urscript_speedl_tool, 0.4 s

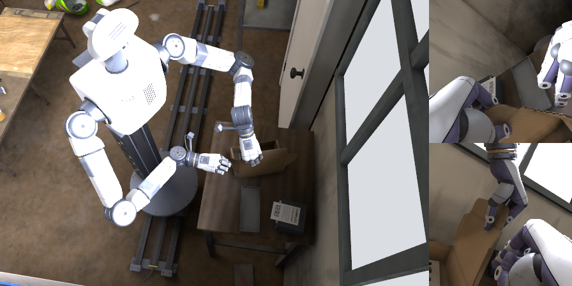R 23 1283 577, 74 67 -1, 64 -72 -27, 0, tips 21 44 80, 17 48 124, 6 43 74, -10 41 66, -22 39 60. L 106 1242 577, 19 98 3, -12 0 99, 0, tips 15 -36 125, 22 -51 126, 3 -50 126, -13 -49 122, -27 -48 109. Base. Camera 1435, -3 88 47, 100 3 0

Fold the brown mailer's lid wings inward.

speedl(in_tool([0.000, 0.000, 0.000, 0.00, 0.00, 0.00]), a=5) # right
rq_move(255) # right
set_thumb([0.000, 0.000, 0.000]) # right
set_index([0.000, 0.000, 0.000]) # right
set_middle([0.000, 0.000, 0.000]) # right
set_ring([0.000, 0.000, 0.000]) # right
set_little([0.000, 0.000, 0.000]) # right
speedl(in_tool([0.000, 0.000, 0.000, 0.00, 0.00, 0.00]), a=5) # left
rq_move(184) # left
set_thumb([0.000, 0.030, 0.000]) # left
set_index([0.000, -0.044, 0.002]) # left
set_middle([0.001, -0.037, 0.000]) # left
set_ring([0.000, -0.041, 0.001]) # left
set_little([-0.002, -0.037, 0.001]) # left
set_base([0.000, 0.000, 0.000])
